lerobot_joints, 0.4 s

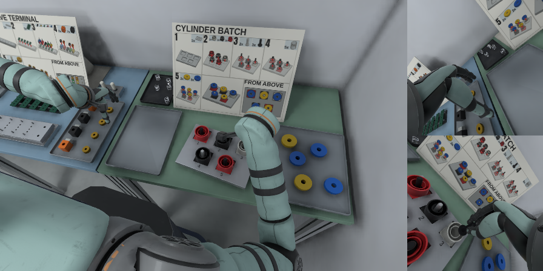R joints 19 33 -2 126 68 -118 60, 446 -267 101, 0 0 -100, 100 9 0, 3, tips 12 32 104, 21 47 105, 5 48 105. L joints 79 66 -81 138 80 -109 144, 403 180 130, 0 -1 -100, -96 -27 0, 76, tips 13 6 104, 17 -83 105, 3 -83 105. Torso joints 283. Base. Camera 74 -296 661, 50 24 -83, 32 -94 -8
{"right_j1.pos": 18.5, "right_j2.pos": 32.9, "right_j3.pos": -2.3, "right_j4.pos": 125.9, "right_j5.pos": 68.4, "right_j6.pos": -117.7, "right_j7.pos": 60.1, "right_grip.pos": 4, "right_thumb_x.pos": 12.4, "right_thumb_y.pos": 31.7, "right_thumb_z.pos": 104.3, "right_index_x.pos": 21.0, "right_index_y.pos": 46.6, "right_index_z.pos": 105.5, "right_middle_x.pos": 5.1, "right_middle_y.pos": 47.7, "right_middle_z.pos": 105.0, "left_j1.pos": 78.8, "left_j2.pos": 66.0, "left_j3.pos": -81.4, "left_j4.pos": 138.3, "left_j5.pos": 79.9, "left_j6.pos": -108.7, "left_j7.pos": 144.4, "left_grip.pos": 94, "left_thumb_x.pos": 12.7, "left_thumb_y.pos": 5.5, "left_thumb_z.pos": 104.2, "left_index_x.pos": 17.4, "left_index_y.pos": -83.2, "left_index_z.pos": 105.3, "left_middle_x.pos": 3.4, "left_middle_y.pos": -83.1, "left_middle_z.pos": 104.9, "t1.pos": 283.2, "forward.pos": 0.0, "left.pos": 0.0, "turn_left.pos": 0.0}

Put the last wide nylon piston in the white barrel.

{"right_j1.pos": 17.5, "right_j2.pos": 32.2, "right_j3.pos": -3.2, "right_j4.pos": 125.9, "right_j5.pos": 66.6, "right_j6.pos": -116.4, "right_j7.pos": 59.4, "right_grip.pos": 0, "right_thumb_x.pos": 14.1, "right_thumb_y.pos": 42.3, "right_thumb_z.pos": 100.9, "right_index_x.pos": 19.3, "right_index_y.pos": 40.6, "right_index_z.pos": 103.8, "right_middle_x.pos": 4.7, "right_middle_y.pos": 42.8, "right_middle_z.pos": 102.9, "left_j1.pos": 78.9, "left_j2.pos": 66.1, "left_j3.pos": -81.3, "left_j4.pos": 138.4, "left_j5.pos": 80.0, "left_j6.pos": -108.8, "left_j7.pos": 144.5, "left_grip.pos": 94, "left_thumb_x.pos": 12.8, "left_thumb_y.pos": 5.4, "left_thumb_z.pos": 104.2, "left_index_x.pos": 17.3, "left_index_y.pos": -83.1, "left_index_z.pos": 105.4, "left_middle_x.pos": 3.4, "left_middle_y.pos": -82.6, "left_middle_z.pos": 104.9, "t1.pos": 282.6, "forward.pos": 0.1, "left.pos": 0.0, "turn_left.pos": 0.0}
